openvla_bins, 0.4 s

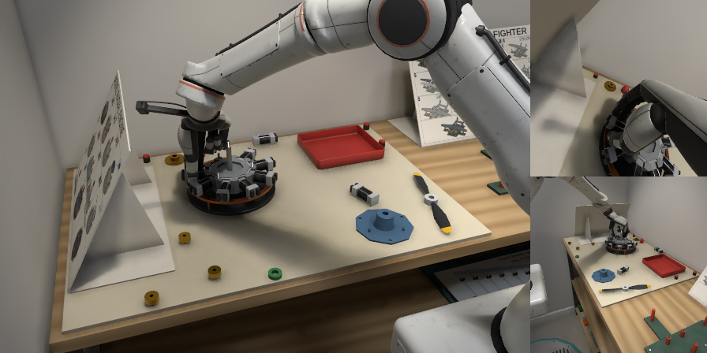R -166 -14 1106, -9 85 51, -8 -52 85, 37, tips 21 37 176, 33 96 178, 9 96 177, -15 59 83, -32 57 76. Base. Camera 628, -2 -86 -52

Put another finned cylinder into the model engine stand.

128 111 118 128 128 128 72 128 128 128 128 128 128 128 128 128 128 128 132 128 128 131 128 128 128
